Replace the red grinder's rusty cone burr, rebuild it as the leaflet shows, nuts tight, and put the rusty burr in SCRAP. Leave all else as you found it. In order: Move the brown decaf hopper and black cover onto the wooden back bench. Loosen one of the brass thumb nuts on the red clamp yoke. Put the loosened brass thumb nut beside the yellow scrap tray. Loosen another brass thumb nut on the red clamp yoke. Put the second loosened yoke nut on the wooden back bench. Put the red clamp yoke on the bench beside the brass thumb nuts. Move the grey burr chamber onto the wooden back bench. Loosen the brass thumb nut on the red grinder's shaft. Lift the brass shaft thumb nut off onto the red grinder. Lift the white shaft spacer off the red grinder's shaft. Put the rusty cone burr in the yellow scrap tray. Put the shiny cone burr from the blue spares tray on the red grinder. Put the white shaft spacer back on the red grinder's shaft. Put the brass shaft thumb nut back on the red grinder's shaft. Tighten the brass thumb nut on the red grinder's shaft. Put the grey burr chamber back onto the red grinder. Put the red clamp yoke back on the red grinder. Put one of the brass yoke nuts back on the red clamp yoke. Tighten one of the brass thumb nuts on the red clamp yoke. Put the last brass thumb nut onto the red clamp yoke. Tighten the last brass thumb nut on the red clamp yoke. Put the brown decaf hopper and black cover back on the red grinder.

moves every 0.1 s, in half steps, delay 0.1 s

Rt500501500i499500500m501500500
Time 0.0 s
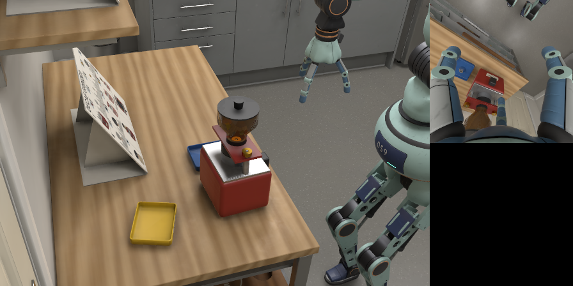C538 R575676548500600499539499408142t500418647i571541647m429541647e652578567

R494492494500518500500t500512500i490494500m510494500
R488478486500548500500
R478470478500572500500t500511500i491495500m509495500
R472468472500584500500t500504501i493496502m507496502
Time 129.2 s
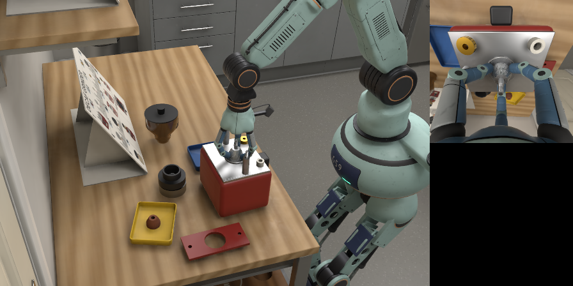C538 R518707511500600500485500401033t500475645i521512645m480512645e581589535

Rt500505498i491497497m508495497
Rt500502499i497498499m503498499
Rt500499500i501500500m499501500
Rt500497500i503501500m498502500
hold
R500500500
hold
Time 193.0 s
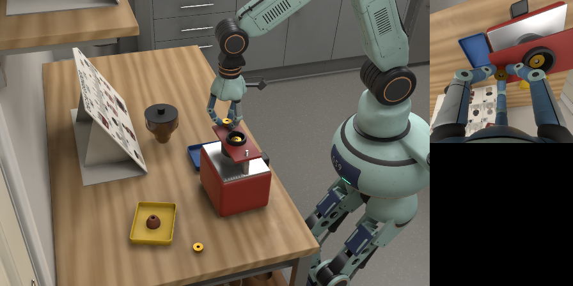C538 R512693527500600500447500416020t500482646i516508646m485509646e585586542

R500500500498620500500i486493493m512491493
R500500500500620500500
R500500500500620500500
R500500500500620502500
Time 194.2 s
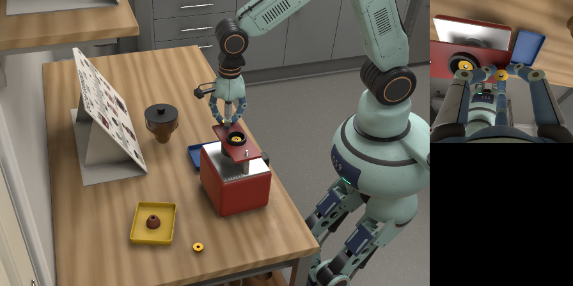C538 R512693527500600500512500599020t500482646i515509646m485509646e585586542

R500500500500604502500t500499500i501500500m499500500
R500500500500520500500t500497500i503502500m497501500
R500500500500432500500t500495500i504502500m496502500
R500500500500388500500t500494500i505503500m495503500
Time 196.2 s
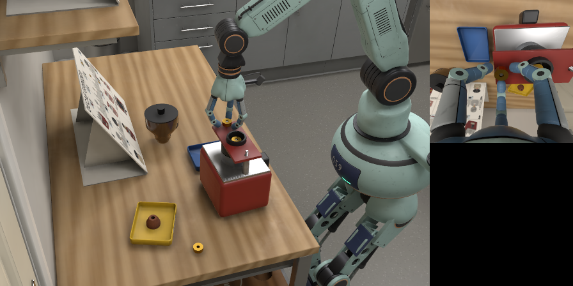C538 R512693527500600500492500400035t500475646i522512647m478513647e585586542

R500500500500378500500
R500500500500380500500
R500500500500380500500t500504500i495497500m505497500
R500500500502380500500
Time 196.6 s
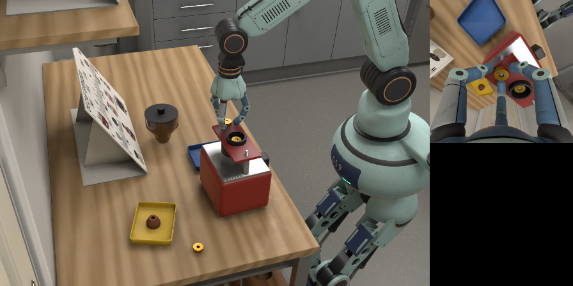C538 R512693527500600500574500433035t500475646i522512647m478513647e585586542

R500500500502390500500t500504500i495497500
R500500500500432500500t500504501i495497500m505497500
R500500500500474500500t500504501i495497500m505497500
Rt500505500i499500499m502499500
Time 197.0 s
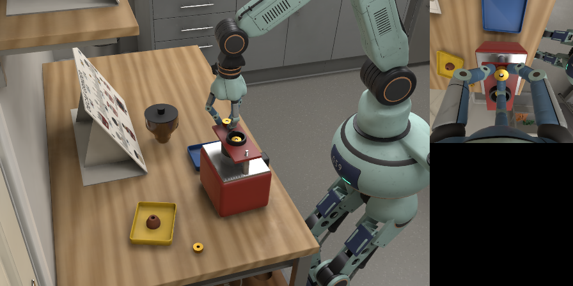C538 R512693527500600500600500490024t500480647i517510647m483510647e585586542

Rt500502499i497498499m503499499
R500500500500508500500t500506497i491495496m508496496
R500500500500550500500t500509495i486492493m513493493
R500500500500594500500t500511494i483491491m516491491
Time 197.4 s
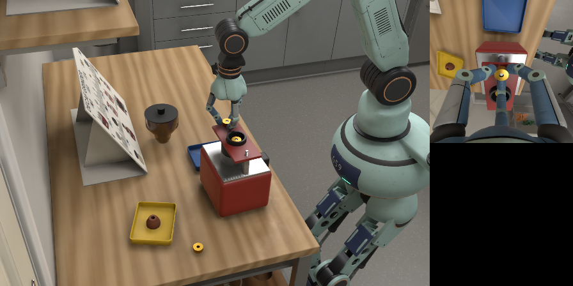C538 R512693527500600500599500484021t500481647i516509647m484509647e585586542

R500500500500616500500t500511495m515491492
R500500500500620502500m514491492
R500500500500620502500
R500498500498620502500
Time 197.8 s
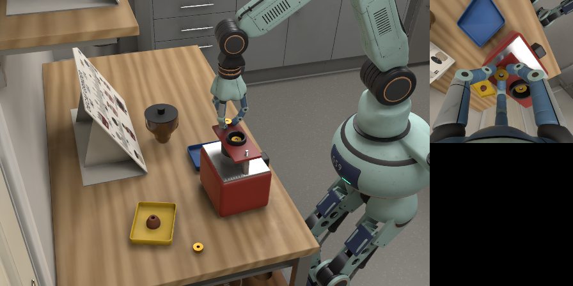C538 R512693527500600500553500415020t500482646i516508647m485509647e585586542

R500498500498620500500
R500500500500620500500
R500500500500620500500
R500498500500622500500
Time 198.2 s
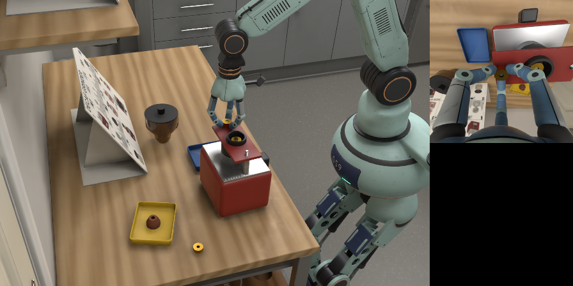C538 R512693527500600500467500406020t500482646i516508647m485509647e585586542

R500498500500622500500
R500500500500620502500
R500498500500618502500
R500498500500618500500
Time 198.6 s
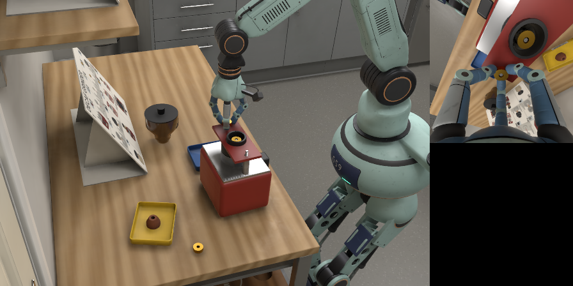C538 R512693527500600500406500467020t500482646i516508647m485509647e585586542

R500498500500622500500
R500498500500620502500
R500498500500620502500
R500498500500622502500
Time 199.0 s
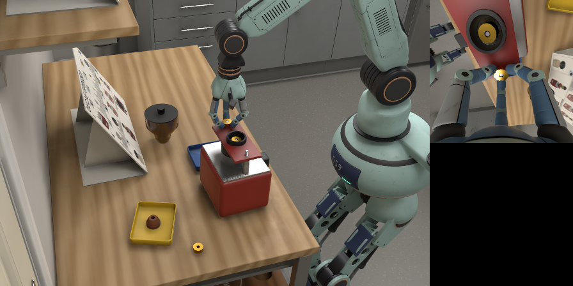C538 R512693527500600500416500553020t500482646i516508647m484509647e585586542

R500498500500622502500
R500498500498620502500
R500498500498618502500
R500498500500620500500t500508496i488495494m511493494
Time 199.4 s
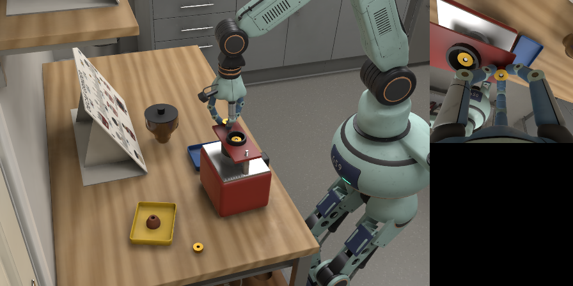C538 R512693527500600500489500599020t500482646i516508647m484509647e585586542

R500498500500622500500t500503499i496498498m504498498
R500498500500604500500t500499500i501501500m499501500
R500498500500522500500t500497500i503501500m497502500
R500498500500430500500t500495500i504502500m496502500
